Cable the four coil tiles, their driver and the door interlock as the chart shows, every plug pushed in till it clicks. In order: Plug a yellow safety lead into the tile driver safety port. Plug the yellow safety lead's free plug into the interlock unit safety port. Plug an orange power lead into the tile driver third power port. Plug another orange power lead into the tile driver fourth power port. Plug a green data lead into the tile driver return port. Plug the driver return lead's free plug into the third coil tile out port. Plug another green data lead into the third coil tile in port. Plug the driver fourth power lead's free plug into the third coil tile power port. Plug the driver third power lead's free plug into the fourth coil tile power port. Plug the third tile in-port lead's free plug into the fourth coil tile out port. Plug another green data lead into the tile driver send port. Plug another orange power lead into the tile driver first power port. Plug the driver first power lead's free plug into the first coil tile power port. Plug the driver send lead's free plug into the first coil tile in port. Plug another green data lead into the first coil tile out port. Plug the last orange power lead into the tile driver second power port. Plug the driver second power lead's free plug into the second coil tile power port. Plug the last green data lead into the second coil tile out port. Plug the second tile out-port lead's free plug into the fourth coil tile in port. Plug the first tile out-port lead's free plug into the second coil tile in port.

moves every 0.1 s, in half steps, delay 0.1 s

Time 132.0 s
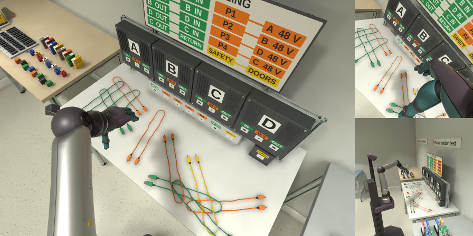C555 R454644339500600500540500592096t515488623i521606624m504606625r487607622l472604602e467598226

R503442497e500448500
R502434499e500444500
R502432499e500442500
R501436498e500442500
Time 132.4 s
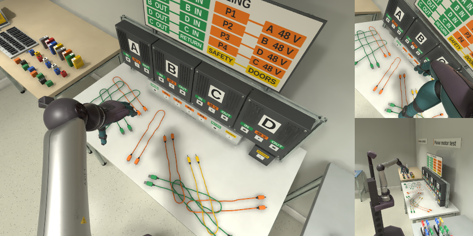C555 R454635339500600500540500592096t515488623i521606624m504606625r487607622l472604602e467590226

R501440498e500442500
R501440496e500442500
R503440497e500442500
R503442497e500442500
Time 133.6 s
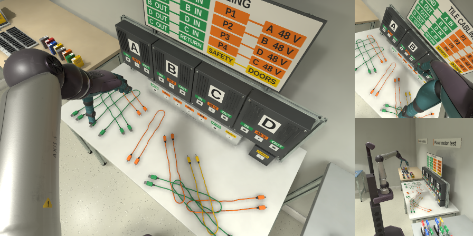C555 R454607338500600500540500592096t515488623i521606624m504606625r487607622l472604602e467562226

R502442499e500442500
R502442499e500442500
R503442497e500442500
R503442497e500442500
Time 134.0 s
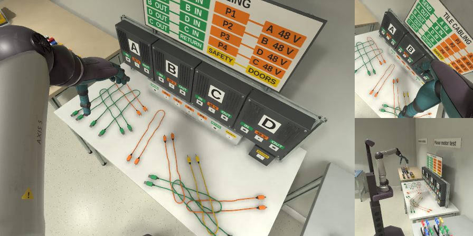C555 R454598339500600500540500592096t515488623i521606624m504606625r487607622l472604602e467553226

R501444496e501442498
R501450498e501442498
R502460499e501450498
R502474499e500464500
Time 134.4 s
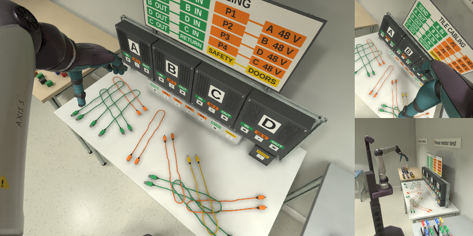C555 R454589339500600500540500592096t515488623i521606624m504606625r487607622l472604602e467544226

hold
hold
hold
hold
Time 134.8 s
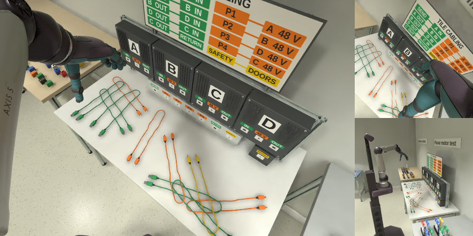C555 R454587339500600500540500592096t515488623i521606624m504606625r487607622l472604602e467542226

B501500497
B505500485
B510499467
B515499451
B518499443
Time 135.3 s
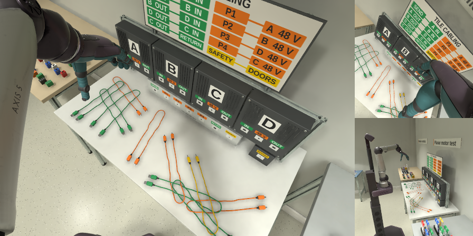C555 R462587341500600500546500589096t515488623i521606624m504606625r487607622l472604602e470542229

R504498499 B518499443
B515499452
B510499467
hold
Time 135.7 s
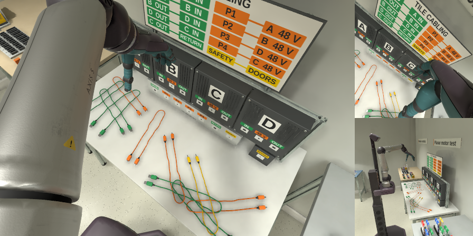C555 R486587346500600500559501581096t515488623i521606624m504606625r487607622l472604602e474542233

hold
R497498495
hold
hold
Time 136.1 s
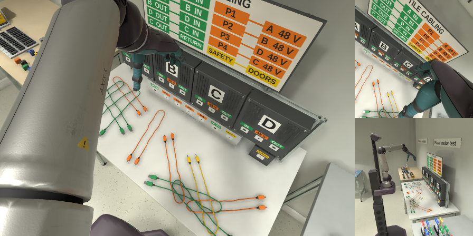C555 R486587345500600500560500580096t515488623i521606624m504606625r487607622l472604602e474542233

hold
hold
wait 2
Ri499500500m500491500r500498500
Ri497500500m500470494r500475500l501490505
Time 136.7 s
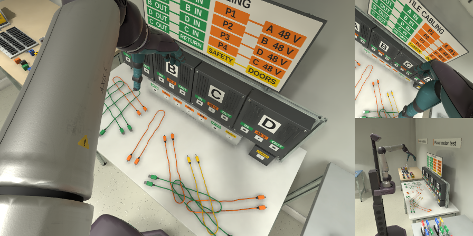C555 R487587346500600500560500580096t515488623i521606624m504606625r487607622l472604602e474542233

Ri495500500m501447474r501445484l504460505
Ri495500500m502449453r502441459l507438484
Rm502470457r502461446l506448457
Rr502487462l503475456
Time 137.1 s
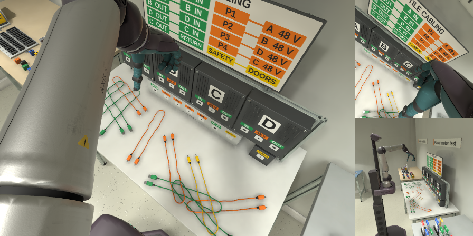C555 R487587346500600500560500580073t515488623i516605624m505547590r489545594l477550599e474542233

Rl500497475
Rm500499498r500500496l500500493
Rr500500498l501500498
Rl501500498
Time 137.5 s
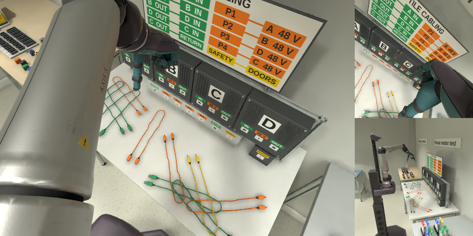C555 R487587346500600500560500580072t515488623i515605624m506543575r490540566l479538562e474542233

hold
R502502499l500500498
R505514504499500502500
R513532514499500504500
R520558524500500508500l500501499
R530586533499500510500
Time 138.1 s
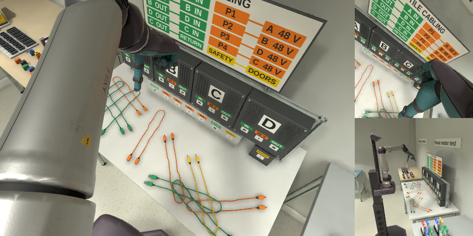C555 R488590347499600499560501580072t515488623i515605624m506543575r490540566l479538560e475542235

R537614539500502515500
R545640541501504519500
R552664537502506521500
R559684528503510526500
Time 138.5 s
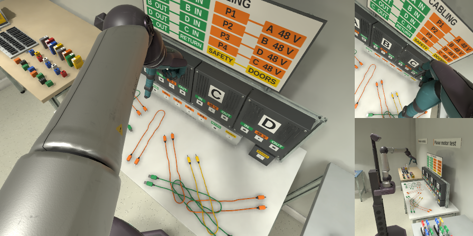C555 R493608354491600499560506580072t515488623i515605624m506543575r490540566l479539560e477542244

R565700514505516526500
R567710498507520529500
R564710484511526528500
R556698478517530528500
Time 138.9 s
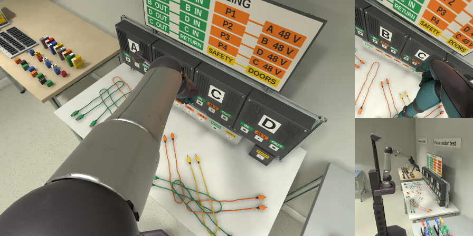C555 R502639357476597502565514575072t515488623i515605624m506543575r490540566l479539560e483544259

R545678479522532525500
R534658480527534522500
R531640479529536516500
R532626474530538512500e544550589
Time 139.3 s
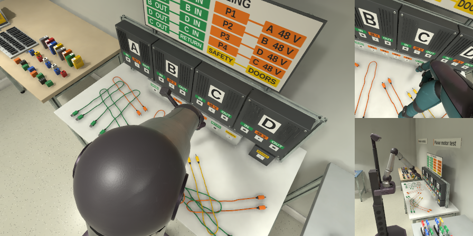C555 R508667356465592517574516565072t515488623i515605624m506543575r490540566l479539560e492550273

R534612466527540507500e543554584
R539600457526540503500e543558578
R539586448523538500500e541558571
R539574442519536497500e536558564
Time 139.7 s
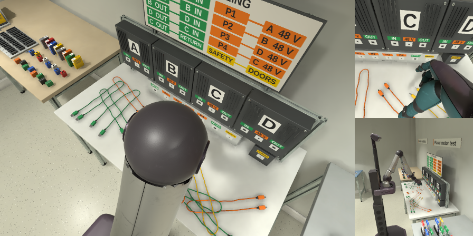C555 R514685352466586538586512550072t515488623i515605624m506543575r490540566l479539560e499559286

R537562440516532494500e532554557
R535550441515530492500e528552549
R530540444511524491500e524546540
R524530449508520492500e520538532
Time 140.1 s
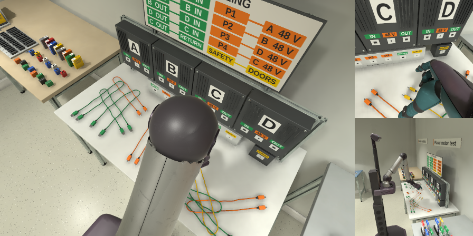C555 R520695343477583551594505535072t515488623i515605624m506543575r490540566l479539560e504567294

R519520460506516493500e516530525
R512512470504512495500
R507506481
hold
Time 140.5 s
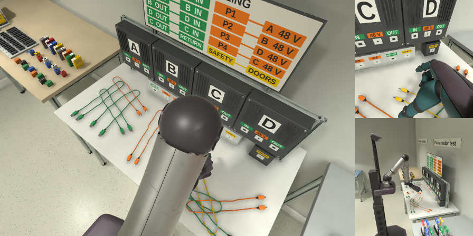C555 R523698338484582555596501527072t515488623i515605624m506543575r490540566l479539560e506570297

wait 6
R501498496
hold
hold
hold
hold
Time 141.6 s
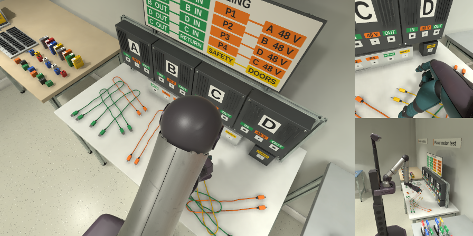C555 R524699337485582555597500526072t515488623i515605624m506543575r490540566l479539560e506571297

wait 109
R498518501t500509502i500485502
R498540508t500512502i500483502
R496568515t500512501i500485501
R494590521t500510500i500489500
R493608527t500509500i500489500
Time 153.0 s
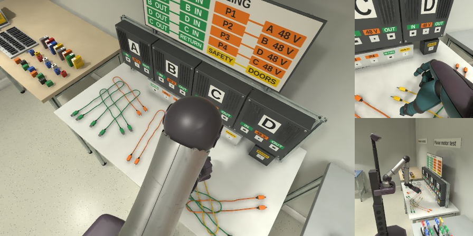C555 R523705339485582555597500526050t515500625i515588626m506543575r490540566l479539560e508579304

R492614531502502501500t500510500i500489500
R492600531t500510500i500489500
R490578528t500509500i500488500
R493548519t500508500i500494500
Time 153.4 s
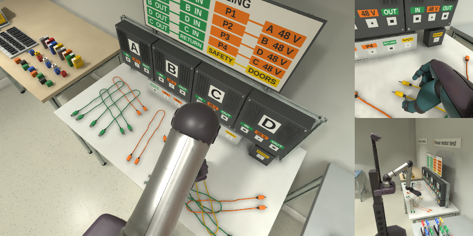C555 R522722344485582556597500526032t515512625i515574626m506543574r490540566l479539560e510596313

Rt500509500i500494500
Rt500510500
Rt500503499i500494499
Rt501513497i502485496m500500498r500501498l500500498
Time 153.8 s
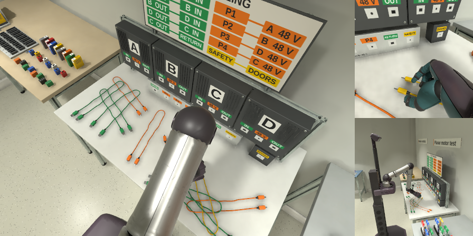C555 R521727346485582556597500525018t515523625i515567626m506543574r490540566l479539560e510600314

Rt500504499i500496499m500501500r500501500l501500500
R500502500t501511498i501493498m500500498r500500498l500500498
R497518512t499498501i498509502m500500501r500500501l500500501
R496538524
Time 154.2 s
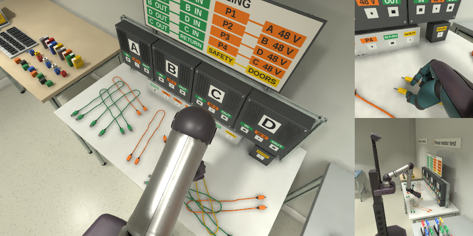C555 R521727346485582556597500525005t516531623i516558624m506544573r490540565l479539558e510600314

R492550531498500499500
R493550533r500500501
R494536523i500501500
hold
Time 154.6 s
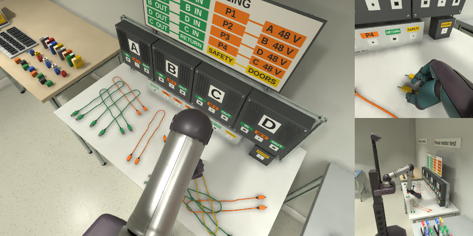C555 R520735351485582555597500525012t515527624i515566625m506543574r490541566l478539560e509608317

hold
hold
hold
Rt499504500i500496500
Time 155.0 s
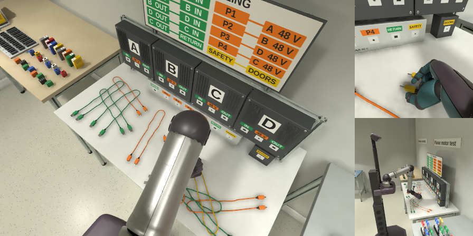C555 R520736352485582555597500525012t516527624i515566625m506543574r490540566l478539560e509608318

hold
Ri500496500
Rt499504500i500495500
Rt499504500
Rt499504500i501495500
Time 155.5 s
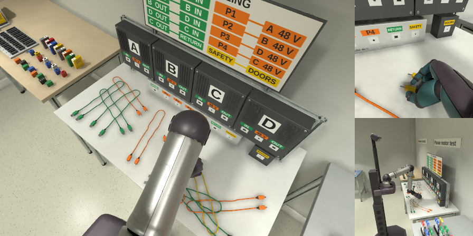C555 R520736352486582555597500525006t516531624i515562626m506543574r490540566l478539560e509608318

Rt499504500i501494500
Rt499505500
Rt499504499i500496499
Rt500511496i502489495m500500498r500500498l501500498
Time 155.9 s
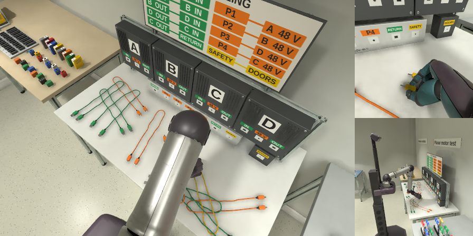C555 R520736352486582555597500525003t517533625i516558626m506543574r490540566l478539560e509608318

Rt500518493i503482492m500500497r500500497
Rt500520492i503481491m500500497l501500497
Ri503481492m500500497r500500497
Rm500500497r500500497l501500498
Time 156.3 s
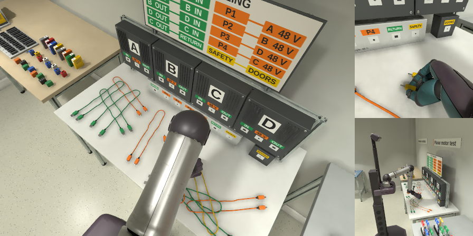C555 R520736352485582555597500525001t517535624i516557625m506544571r490540563l479539557e509608318

Rm500500497r500500497l500500498
Rt500519493m500500497r500500497l500500498
hold
Rt501519493m500500497r500501497l500501498
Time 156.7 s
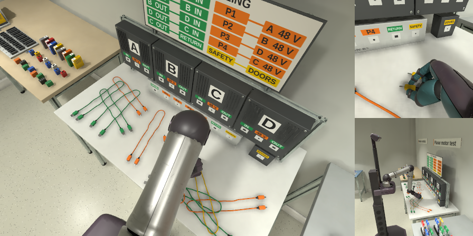C555 R520736352485582555597500525000t517535624i521557625m506544567r490540560l479539554e509608318

hold
Rm500500497l500501498
Rt502519493m500501498r499501498l500501498
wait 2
Rt502519493m500501499r500502499l500501499
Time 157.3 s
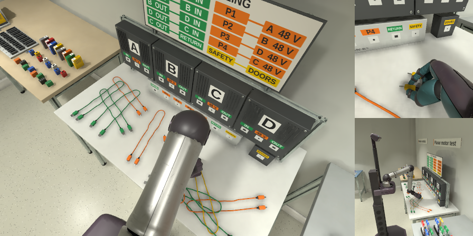C555 R520736352485582555597500525001t517535624i521557625m506544564r490542556l478541551e509608318

hold
hold
R501474496t503522492i499478490
R503448497500502500500t504524491i500476489e486450490
R510426501501510498500t504521492i499479490
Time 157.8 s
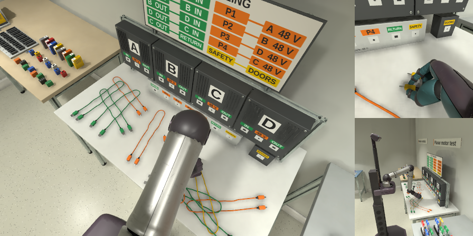C555 R520733352485582555597500525001t517535624i519557626m506545563r490543556l478542551e508605317

R520424503500518500500t504513495i499486494
R531440507500530500500t503510497i500489496
R543462510500540500500t502511497
R551476512498548499500t501512496i501488496
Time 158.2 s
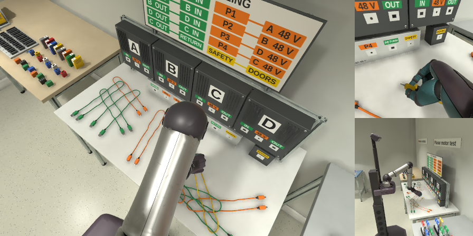C555 R525723353493582556599500512002t519534624i516557625m506545563r490543556l478542551e504595315

R552484514498550499500t501515495i502486495
R554486515498552499500t501517493i503483493
R554488515498552499500t501519493i503480492
R554488515498554499500t501521491i504478490
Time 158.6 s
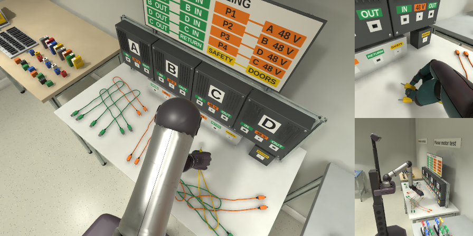C555 R534721356509583555599500484001t519536624i516558625m506545563r490543556l478542551e500594316

R554488515499552502500t501523491i504476489
R554488515499552502500t501523490
R556488515499552502500
R556488515498554501500t499516494i503482493
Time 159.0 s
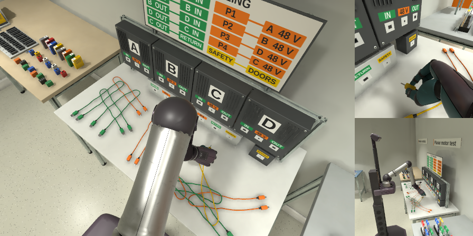C555 R543719359524583550590500457000t519536624i516558625m506545563r490543556l478542551e500595316

R556490515498552501500t498509497i501488496
R553494517498548501500
R550500522498542501500
R552516531499534502500
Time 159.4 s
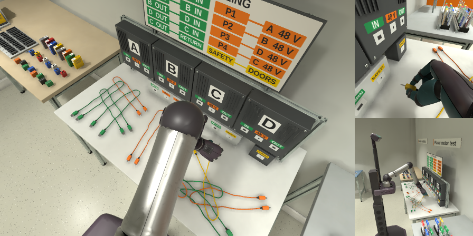C555 R552718362536584541576500435002t517535624i516558626m506545563r490543556l478542551e505599316

R553530541499524502500
R552540545500514500500
R544540543
R529530529
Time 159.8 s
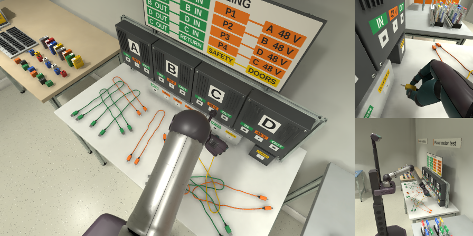C555 R560724369540584537568500427002t517535624i516558626m506545563r490543556l478542551e509611318

hold
hold
hold
hold
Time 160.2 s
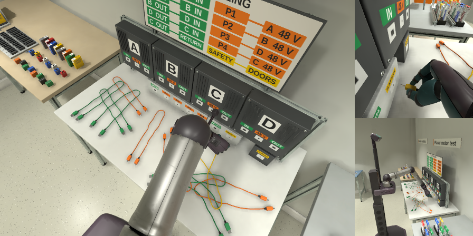C555 R562726371540584537568500427002t517535624i516558626m506545563r490543556l478542551e510614318

hold
R505498504500494500500
R511498507499486502500
R516498511499480502500
R516498511499478504500
R512500509499482502500
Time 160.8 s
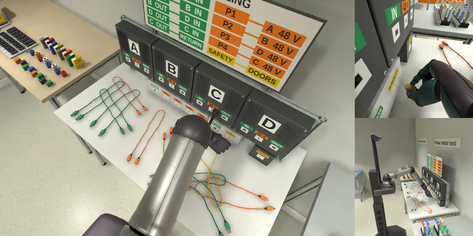C555 R564726372537584539573500432002t517535624i516558626m506545563r490543556l478542551e511613318

R510500509
R508500508
R510498509
R507498506
